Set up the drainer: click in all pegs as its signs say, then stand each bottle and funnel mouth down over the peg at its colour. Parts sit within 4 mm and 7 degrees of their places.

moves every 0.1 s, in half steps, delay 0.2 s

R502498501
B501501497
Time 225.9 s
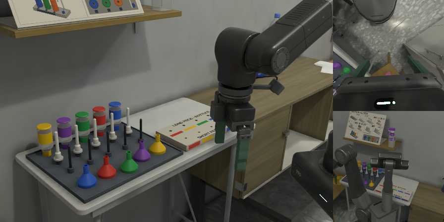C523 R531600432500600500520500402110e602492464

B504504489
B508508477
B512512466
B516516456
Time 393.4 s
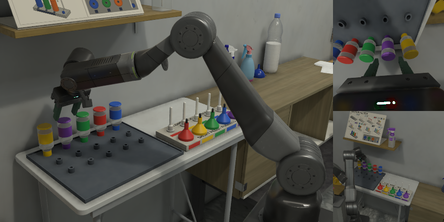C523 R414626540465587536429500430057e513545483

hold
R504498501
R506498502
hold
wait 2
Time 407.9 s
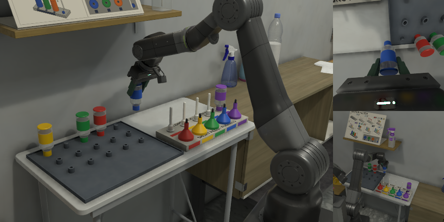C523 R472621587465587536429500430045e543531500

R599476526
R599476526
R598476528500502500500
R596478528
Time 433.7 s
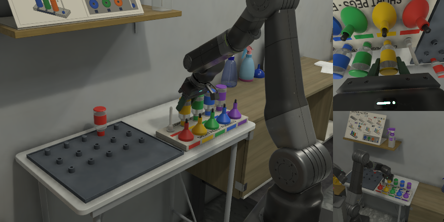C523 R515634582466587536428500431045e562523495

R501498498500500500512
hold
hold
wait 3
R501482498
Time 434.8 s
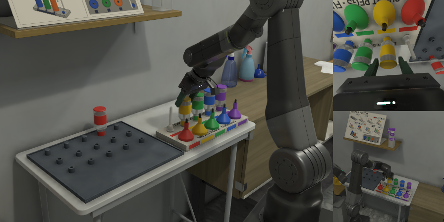C523 R514627582466587536428500431057e563522493

R463416471
R444448460500498500500
R424490456
R409518462
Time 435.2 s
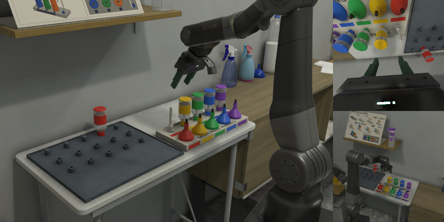C523 R509609578466587537428500431057e569519483

R404528471
R402528478
R401526482
R399524486499498502500
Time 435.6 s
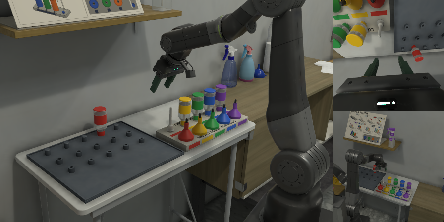C523 R489612570466587536428501431057e562520483

R399522488
R400522490
R400524490
R402524491
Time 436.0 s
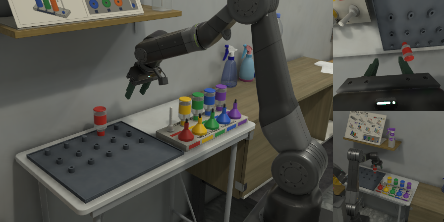C523 R467618568465587536428500430057e548525488

R404524490
R418524492
R441522495
R467516498
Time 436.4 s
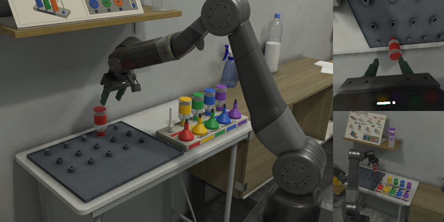C523 R446623566465587536429500430057e533533492

R488506498
hold
hold
hold
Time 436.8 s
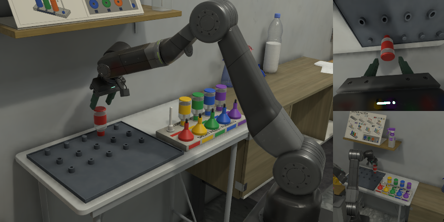C523 R439626565465587536429500430057e526538493

hold
hold
R504498501
hold
R504498499
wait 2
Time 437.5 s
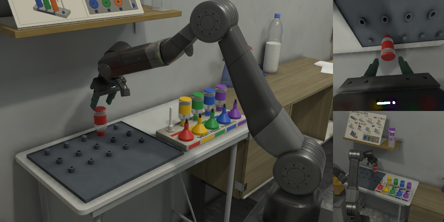C523 R440626566465587536429500430057e527537493

R494532506
R488564511
R487570513
R493548508
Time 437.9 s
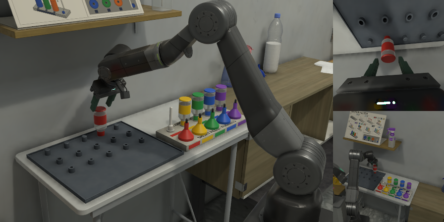C523 R439631567465587536429500430057e526538494

R497522503
R500506500
hold
R503498499500500500486
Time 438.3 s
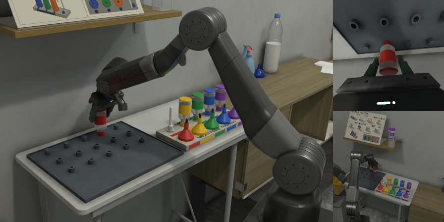C523 R437640568465587536429500430057e520543497

hold
hold
hold
hold
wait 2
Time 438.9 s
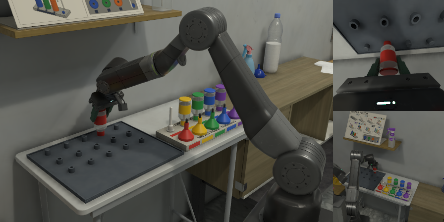C523 R437640568465587536429500430045e520543497

hold
R503476499
R504454499
R521444501
R542446501
R569448502
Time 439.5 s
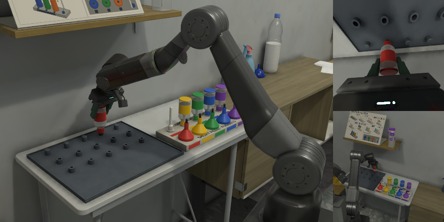C523 R437635568465587536429500430045e522542496

R590450502
R601454502
R602458502
R602462502500502500500
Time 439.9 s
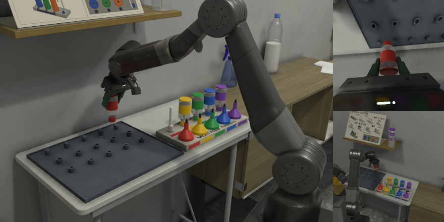C523 R451625569465587536429500430045e534533493

R602462502
R602462502
R602462504
R602464502
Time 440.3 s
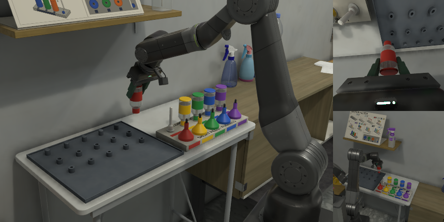C523 R473616569465586536428500430045e550524488

R599468501501502498500
R580482501
R554496501
R527502501
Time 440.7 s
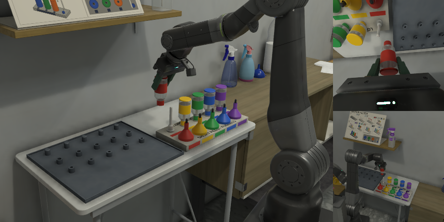C523 R495609570465586536428500431045e565519481

hold
hold
hold
hold
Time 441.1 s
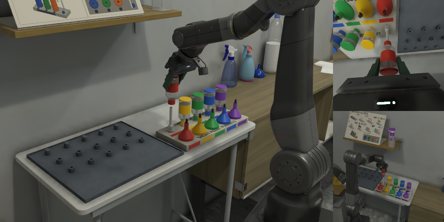C523 R502608570466587536428500431045e569518479

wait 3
R499516497
R499536496
R501556496
R501564498
R501568498
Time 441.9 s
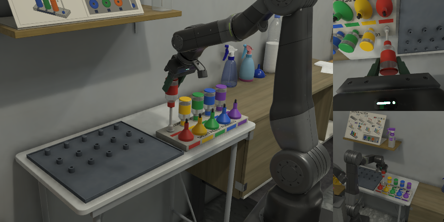C523 R502612570466587536428500431045e568518480

R501566498
R501556498
R503546499
R503532499
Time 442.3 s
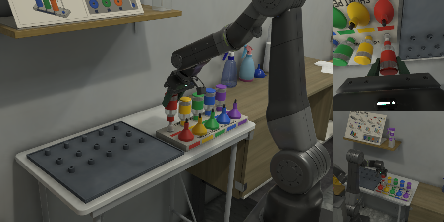C523 R501627570466587536428500431045e562521486

R501518498
R501506498
hold
hold
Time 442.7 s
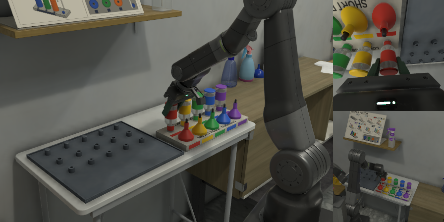C523 R502634570466587536428500431045e558522489

hold
R501500498500500500512
hold
hold
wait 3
